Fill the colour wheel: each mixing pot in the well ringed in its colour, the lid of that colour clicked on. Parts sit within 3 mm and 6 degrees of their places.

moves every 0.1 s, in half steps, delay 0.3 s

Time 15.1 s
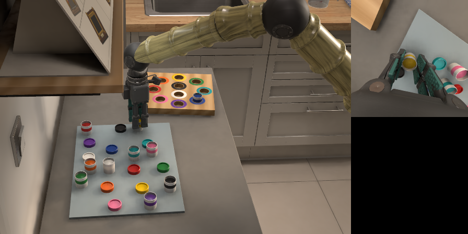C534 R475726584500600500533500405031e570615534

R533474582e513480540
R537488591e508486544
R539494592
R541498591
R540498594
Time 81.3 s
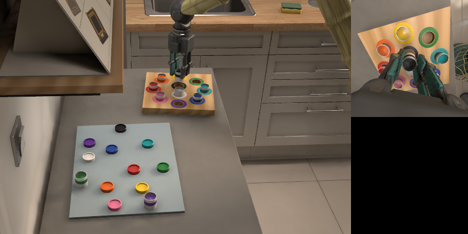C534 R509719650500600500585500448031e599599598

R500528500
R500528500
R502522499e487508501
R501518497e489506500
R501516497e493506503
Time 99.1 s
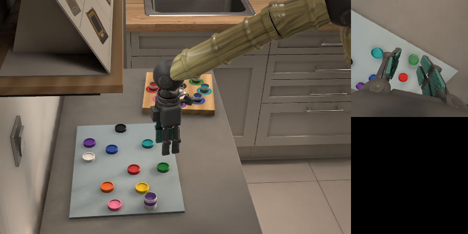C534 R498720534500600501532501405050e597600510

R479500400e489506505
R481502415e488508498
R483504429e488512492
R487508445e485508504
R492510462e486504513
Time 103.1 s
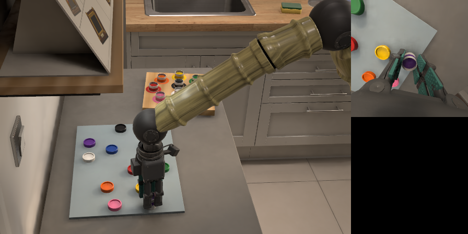C534 R488727495500600501532500405031e590607505

R515464585500506500500e521470539
R516482600500506500500e512474547
R516492604500506500500e506478550
R516498604500506500500e502480549
R516498604502506499500
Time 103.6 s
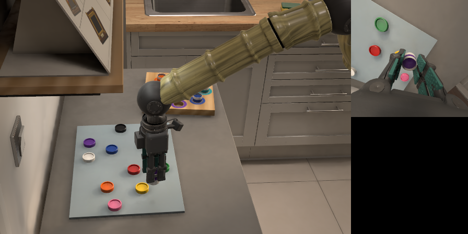C534 R491716510500600500528500404031e596599515

R517500601502506499500
R517500601502506499500
R517498601502506499500
R518498603502506499500
R516498604500508500500
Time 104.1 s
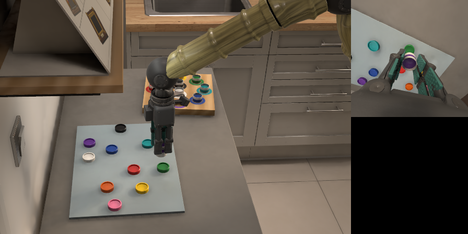C534 R496716539500600500523500403031e597594529

R516500604500506500500e502494549
R518500603502506499500
R516500600502506499500
R517498601502506499500
R516498604501506502500
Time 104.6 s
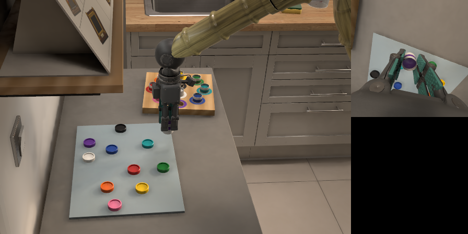C534 R500716567500600499517499402031e598592544

R515498602501506502500
R517500601502506499500
R517500595502506499500
R514500588502506499500
R513502575
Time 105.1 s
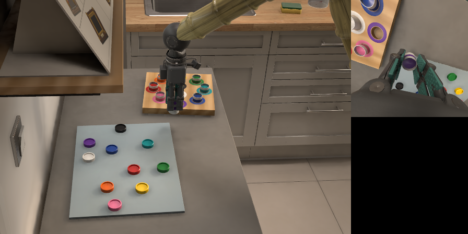C534 R505716598500600500511500401031e598591561

R512506558500504500500e494506527
R506510539e492506517
R504512524e492506512
R503510512e494504507
R502506504e499502503
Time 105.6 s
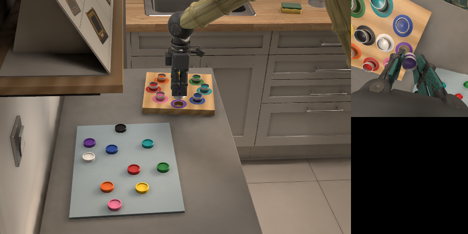C534 R508717616500600500507500400031e597593571

hold
hold
hold
hold
hold
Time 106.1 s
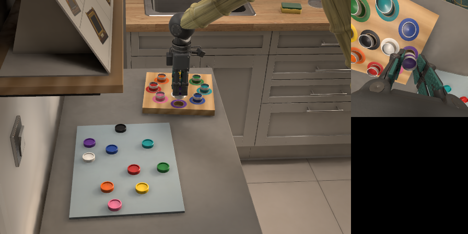C534 R509719618500600500507500400031e596593572

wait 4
R502510499
R502522499
R500530500
R500528500
R502524499
R501520497
R501518497
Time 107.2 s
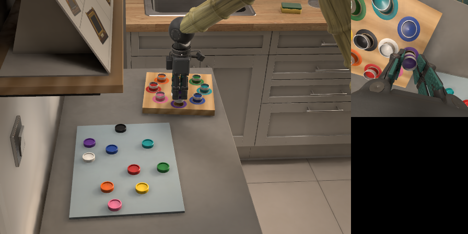C534 R509725618500600500507500400031e594595573

R502516499
R500512500
R500508500
hold
hold
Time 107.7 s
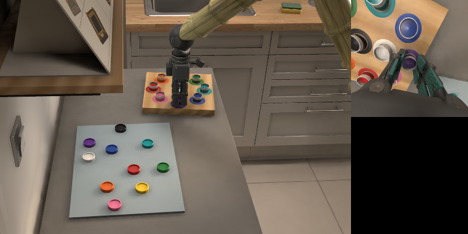C534 R509730618500600500507500400031e591597574

hold
R502500499500500500518
R502498499
hold
hold
hold
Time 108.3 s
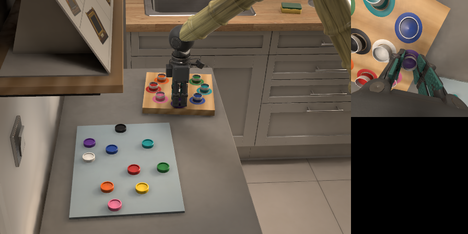C534 R509730618500600500507500400043e591597575

hold
R499496498
R499490498
R498478494
R495466489
R488462468500498500500
R477466442500492500500
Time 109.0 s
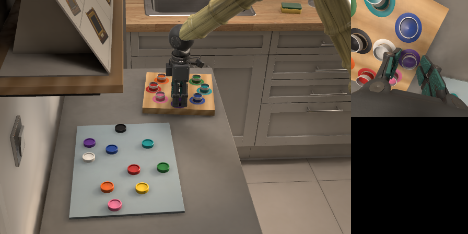C534 R508727618500600500507500400049e592596574

R467478423502490499500
R460490411502488499500
R458496407500488500500
R458498407498488501500
R460500406498488501500
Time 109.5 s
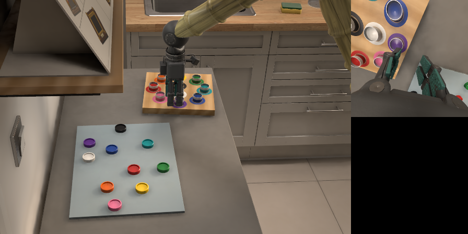C534 R501721602500600501514501401049e592595564

R460500406500488500500
R461502408500488500500e480514454
R461504414498488501500e480514458
R469512428498490501500
R476522445498492501500
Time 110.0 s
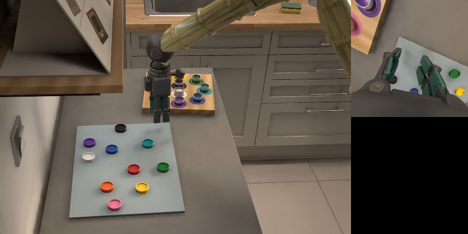C534 R490721577501600501525501403049e587598551

R484526463498494501500
R491526480
R496520491501498502500
R501512497
R502506499
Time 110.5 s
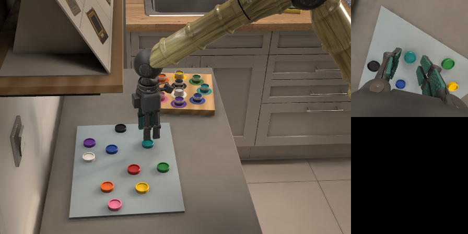C534 R484726563500600500531500405049e582602546

hold
hold
hold
hold
hold
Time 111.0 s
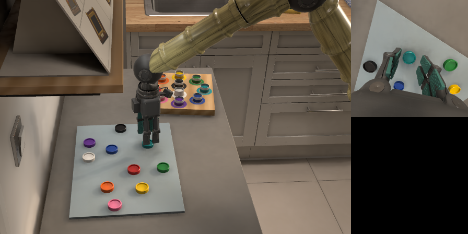C534 R484728563500600501532501405049e581602545

R500508500
R500520500
R500526500
R500524500
R500518500
R500512500
hold
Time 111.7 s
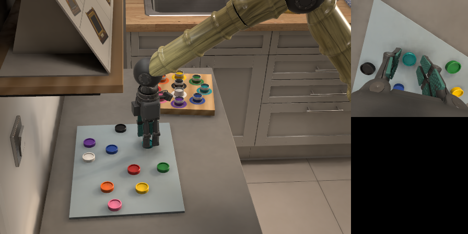C534 R484733563500600501532501405049e579604546

hold
R502498499500500500486
R502500499
hold
hold
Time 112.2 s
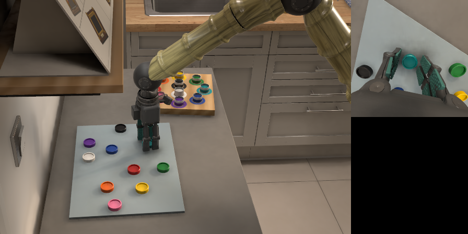C534 R484735563500600501532501405049e578605546

hold
hold
R499500498500500500490
R499500498500500500490
R500500500500500500490
hold
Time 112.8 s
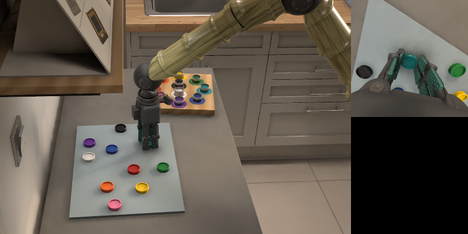C534 R484735563500600501532501405036e578605546

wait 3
R500502500
hold
hold
R503484501
R503464503
R510442513499500503500
R519432529498500505500
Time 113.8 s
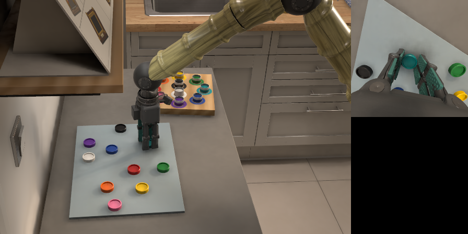C534 R484735563500600500532500405035e579604546

R534442555498500505500
R549460575498500505500
R556480585496500506500e553466558
R558492590497500508500
R559498592499500507500
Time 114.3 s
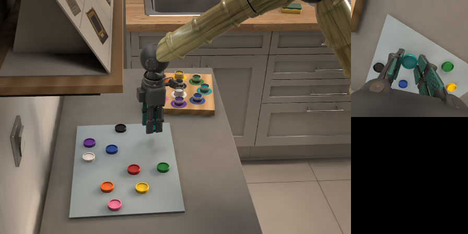C534 R489721572496600499532501405035e591595555

R559500592500500504500
R560500590498500505500
R560498590499500507500
R558498590499500507500
R558498590499500507500e545492550
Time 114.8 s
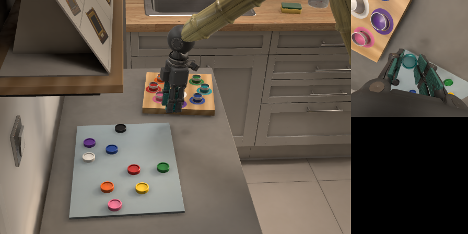C534 R505719597489599496532500405035e605589574

R560500590498500505500e532492519
R557500589499500507500e518492501
R556498585501500506500e510494493
R551498578500500504500e501496491
R543502564500500504500e492500491
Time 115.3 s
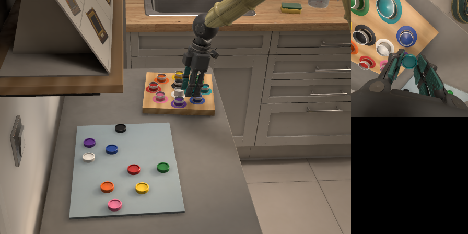C534 R521719622482598493532499405035e616586585

R534506553e487504490
R525510537501500502500e487506495
R517510523e489504500
R510508513e488504497
R502506504e485504491
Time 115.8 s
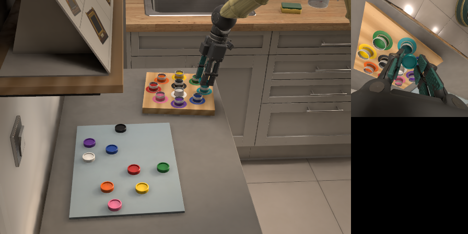C534 R533720640478597492533500405035e615587584

R500504500e490502491
Re496500495
hold
hold
hold
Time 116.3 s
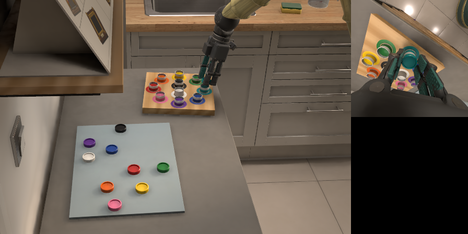C534 R535722643478597493533500405035e613587583

R499510498e483504492
R497520499e468510486
R492518497e468510481
R490506496e469510472
R491502495504502490500e439520439
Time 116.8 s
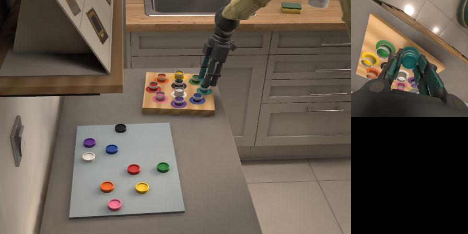C534 R535724643478597492533500405035e609588582

R493502494509500476500e414532417
R491506495511500469500e411540414
R496506500509500470500
R501512502506500482500
R503516501
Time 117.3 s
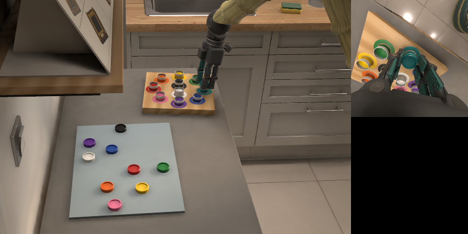C534 R532726642492600498532500405035e592595566

R505520502
R505526502
hold
R503522501
hold
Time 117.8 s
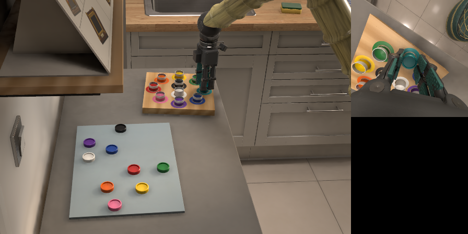C534 R532727642499600500532500405035e587598562

hold
R503510501
R503502501499500498515
R503500501
hold
hold
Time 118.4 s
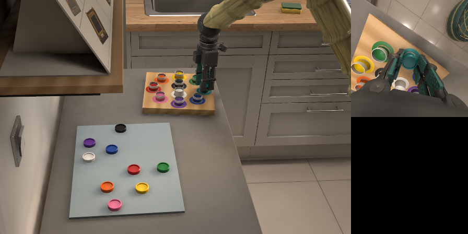C534 R532727642499600500532500405036e587598562

R502496499
R500492500
R499484498
R492474491
R481468482e500500470
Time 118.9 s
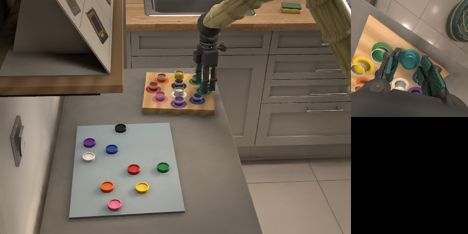C534 R533727642500600500532500405050e587598562

R462472466
R442480451
R427488442
R425496436e470522454
R422498435
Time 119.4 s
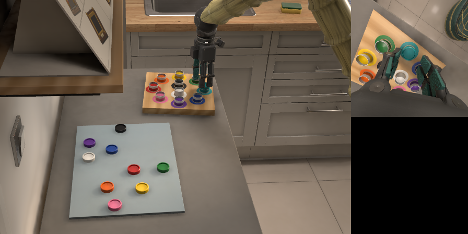C534 R526721637500600500532500405050e586599554

R422500435
R423500437e471528462
R422500435
R420500434
R420498436
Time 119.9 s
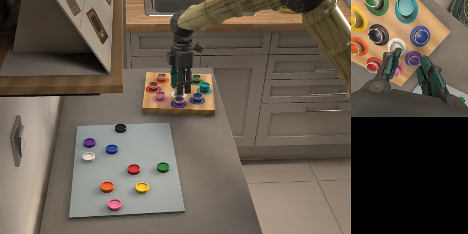C534 R506720620500600500532500405050e578605543

R422498435e471534469
R422500435e471538467
R422500435e471538473
R423500437
R429506441
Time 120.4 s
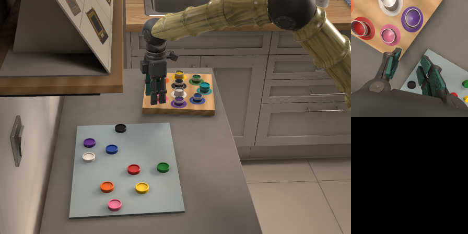C534 R484719603500600500532500405050e570615534

R436512447
R449524457
R463530470e476532489
R480530483
R492526492
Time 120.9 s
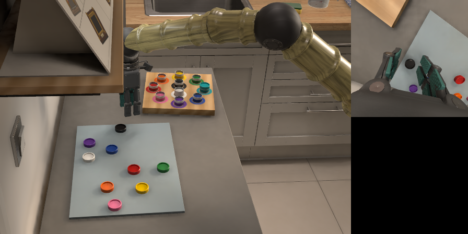C534 R465721587501600500532500405050e562625530

R499516498
R500508500
hold
hold
hold
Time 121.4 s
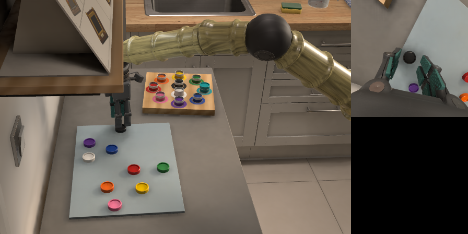C534 R460728583500600500532500405050e559629529

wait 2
R502510499
R502520499
R500524500
R500524500
R502518499
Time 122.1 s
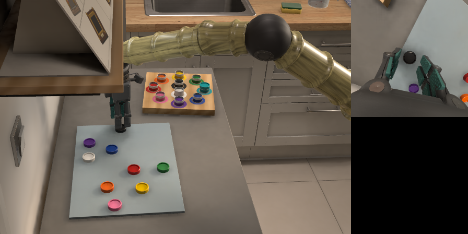C534 R461730583500600500532500405050e559629529

R501510497
R501504497
hold
hold
R500498500500500500486
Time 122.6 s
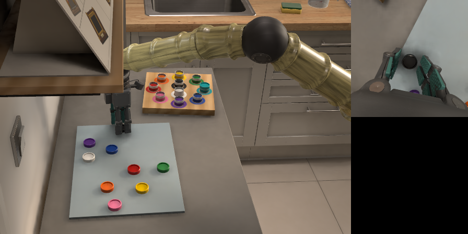C534 R460735583500600500532500405050e557631530

hold
R500500500
hold
hold
hold
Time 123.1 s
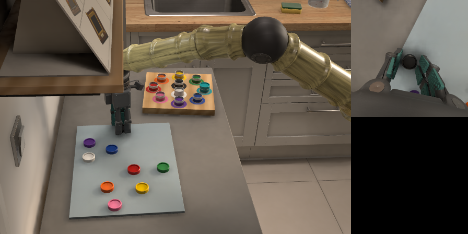C534 R461735583500600500532500405036e557631530

R500500500500500500490
R500500500500500500490
R502500499500500500490
hold
hold
hold
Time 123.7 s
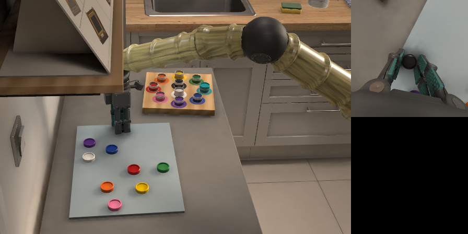C534 R460735584500600500532500405035e557631530

R500482500
R503462501e510488493
R512440512499492503500e521470504
R523432529498484505500
R540442557496480506500
R555460577493476505500
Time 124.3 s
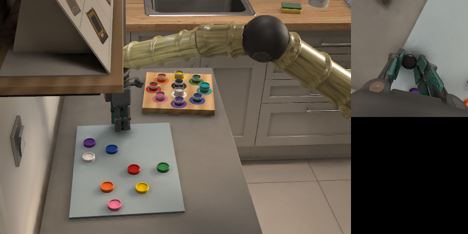C534 R461730584500600500533500406035e560627530

R563482586493476505500e537446571
R566494589494476507500e536454574
R566498589496476506500e538458579
R566498589496474506500e540460587
R566498589494474507500e541464591
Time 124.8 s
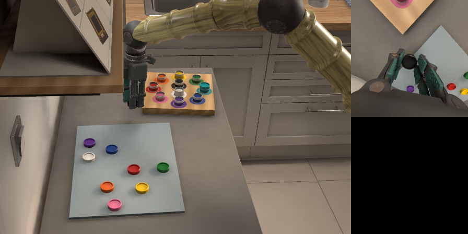C534 R476719604494600494554498416035e570612547

R566500589494476507500
R567498591494476507500
R564498590496476506500
R562500584495476504500e543488586
R556500576495478504500e539494577
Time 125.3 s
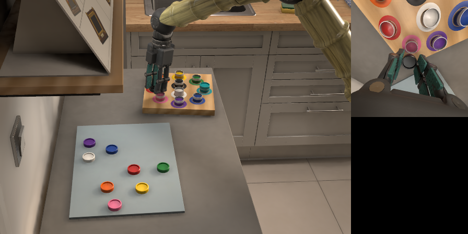C534 R494719629489598486572498431035e583603573

R546502563497482503500
R539504551497486503500
R528508536499490503500
R518510523499494503500
R509508511
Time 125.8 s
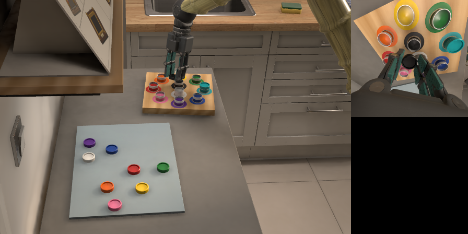C534 R507720647488597481583499445035e593601594

R504504505
R502502499
hold
hold
hold
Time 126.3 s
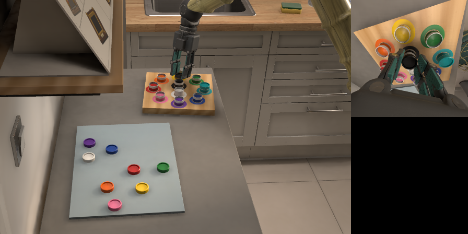C534 R510722652487597479585500448035e595601598

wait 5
R498510496
R498520494
R494518492
R495506489502500499500
R497500488512498493500
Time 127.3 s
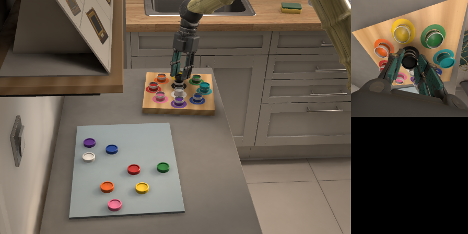C534 R510724651487597479585500448035e594602599

R496500491522498486500e453504420
R496504491528500484500e441510403
R497506493528500484500
R502512499518500490500
R503518501
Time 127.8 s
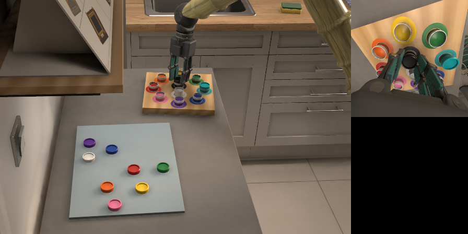C534 R509726649495600492586500448035e586603585

R504524505
R503528503
R501528502
hold
hold
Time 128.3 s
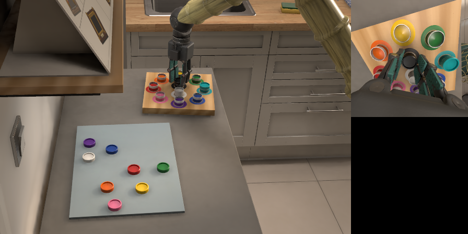C534 R509727649499600500586501448035e582605579

hold
R501510502
R501500502499500498515
R501498502
R502498499
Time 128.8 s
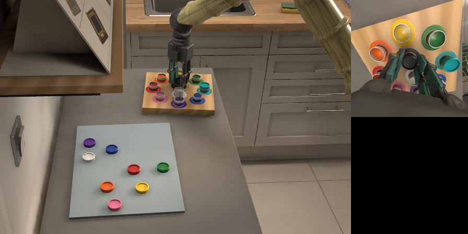C534 R509728649499600500586501448035e581605579

hold
R501496497
R500492500
R499484498
R495474489500502500500
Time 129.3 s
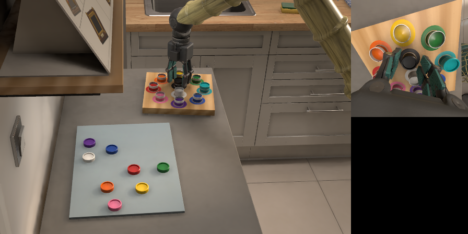C534 R509727649500600500586500448050e582605579

R489466474501504502500e502490469
R475468452501508502500
R464476431500512500500
R455488415499514498500
R450494408500516500500e475514426
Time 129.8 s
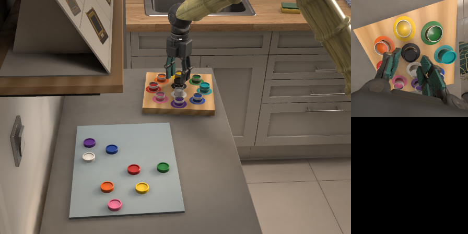C534 R506721644499600500584501446050e582603573

R447498407500516500500
R448498405500516500500
R449498406500518500500
R450500408500518500500e480520432
R449500406500516500500e480524432
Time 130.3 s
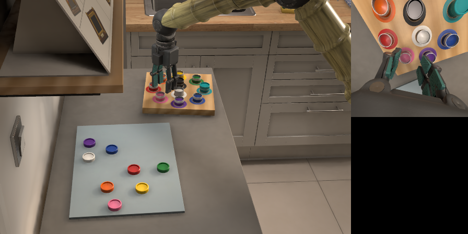C534 R492719620500600500575500434050e576606554

R449500406498516501500e483524435
R452500408498516501500e486526441
R450498408500516500500e486528441
R449498406501516502500e486530443
R449500406499516503500e485530445
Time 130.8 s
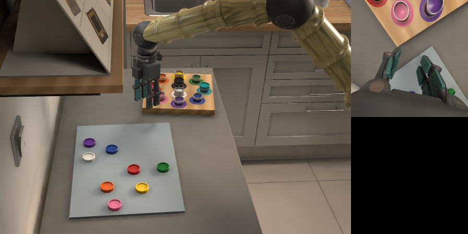C534 R479720595500600500563500423050e571613536

R449500406498516501500
R450500408500516500500
R452506414500516500500
R458510422498514501500
R468522440498512501500e485534470
